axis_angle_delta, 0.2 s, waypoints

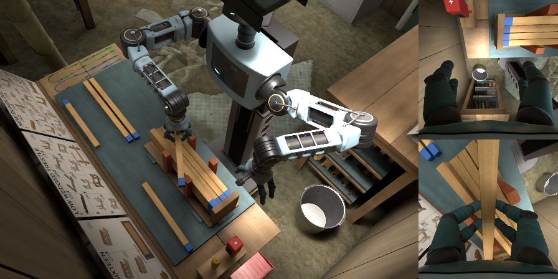R 377 24 247, 0 -1 -100, -84 54 0, 19, tips 18 -17 131, 19 18 131, -19 17 131, -19 -18 131. L 332 381 372, 0 0 -100, -5 -100 0, 112, tips 19 66 131, 19 -66 131, -19 -66 131, -19 66 131. Base. Camera 764 591 1414, -35 -35 -87, -77 64 5

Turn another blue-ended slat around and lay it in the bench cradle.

right position: -1.6 7.2 -0.1; rotation: 0.02 0.00 1.00 26.5; gripper: 0.4; thumb: 0.0 1.2 -0.4; index: 0.0 -1.6 -0.6; middle: 0.0 -1.7 -0.7; ring: 0.0 1.5 -0.6
left rotation: -0.99 -0.13 0.04 0.1; index: 0.0 0.0 0.0; middle: 0.0 0.0 0.0; ring: 0.0 0.0 0.0
base: 0.0 0.0 0.0
